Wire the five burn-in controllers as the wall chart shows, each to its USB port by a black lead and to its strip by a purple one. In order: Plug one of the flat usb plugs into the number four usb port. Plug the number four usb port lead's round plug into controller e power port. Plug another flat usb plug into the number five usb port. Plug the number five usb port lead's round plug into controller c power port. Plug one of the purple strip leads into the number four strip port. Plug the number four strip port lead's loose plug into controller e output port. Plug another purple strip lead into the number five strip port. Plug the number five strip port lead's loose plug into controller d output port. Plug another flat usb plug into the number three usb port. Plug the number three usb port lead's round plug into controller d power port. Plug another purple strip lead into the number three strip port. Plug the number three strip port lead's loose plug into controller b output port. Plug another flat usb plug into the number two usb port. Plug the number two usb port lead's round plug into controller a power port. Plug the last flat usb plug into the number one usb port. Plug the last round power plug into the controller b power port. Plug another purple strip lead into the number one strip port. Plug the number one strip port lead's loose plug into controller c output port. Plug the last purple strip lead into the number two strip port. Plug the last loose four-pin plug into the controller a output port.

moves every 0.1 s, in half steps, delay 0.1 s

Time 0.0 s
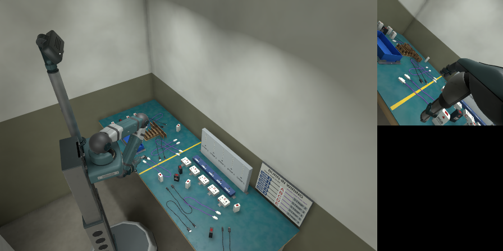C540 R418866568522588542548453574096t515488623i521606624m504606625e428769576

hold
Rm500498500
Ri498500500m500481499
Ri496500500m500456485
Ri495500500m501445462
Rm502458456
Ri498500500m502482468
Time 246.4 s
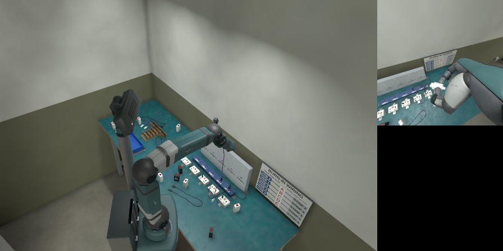C540 R552745489483583553593531482004t518533607i518559609m506545562e461695411

R576500407503530494500t503526482i506474479
R571500402503530492500t503527481i506474478
R565502399501528492500
R560502396501528492500
R556500394501528494500
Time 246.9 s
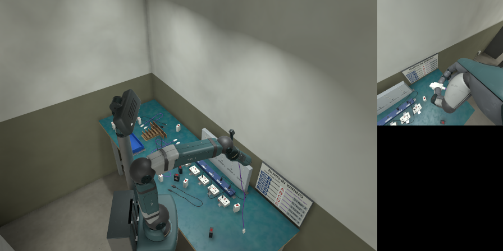C540 R569745466502581558587527460004t518533607i518559609m506545562e459695412

R551500391501528494500
R545502388501528492500
R537502385501528492500
R531500384499528494500
R527500383499528494500
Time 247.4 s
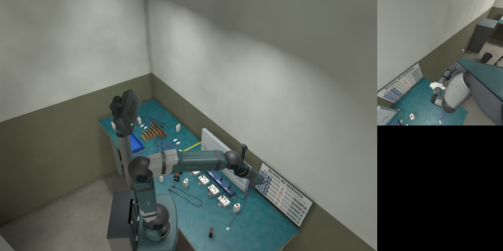C540 R580745442519580557577523441004t519533607i518559609m506545562e458695413

R520502390499526494500
R512502425499518496500
R504500466
Rt503526482i506474479
Rt502522485i505477482m500501499
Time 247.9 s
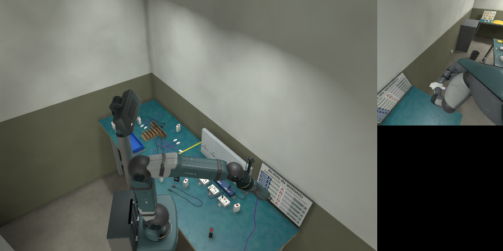C540 R584745425530579553568521430004t519533607i518559609m506545562e457695415

Rt501519489i504480486m500501498
Rt501515492i504484489
R501502496t501513493i503485490
Rm500500501
hold
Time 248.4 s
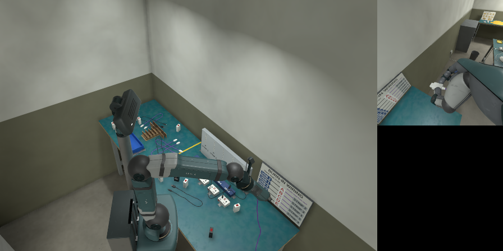C540 R584745424530580553568521430005t518533607i518559609m506546561e457695415

hold
R502500454501512496500
R505500410499522494500
R502498389499526494500t501515492i504484489m500499501
R499500386499528494500t501518490i504482487
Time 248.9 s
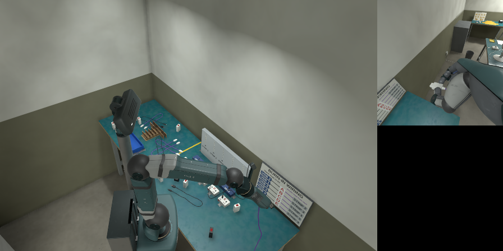C540 R585745410539578548560519422005t518533607i518559609m506545562e457695416

R491500385499528494500t502520488i505479485
R484500386497528495500t502523486i505477483
R478500385497528495500t502525483i506475480
R475500382497528493500t503528481i507474478
R471500384497528493500
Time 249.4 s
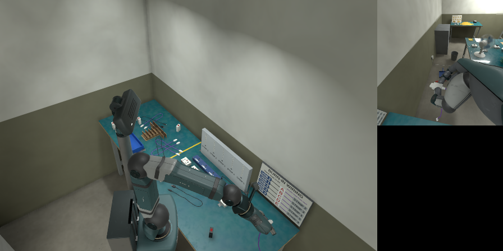C540 R581745381553576536540515410004t518533607i518559609m506545562e457695419

R464500387497528495500
R457502390497528495500
R451502391495528495500
R445500394495528495500
R442500397495528495500
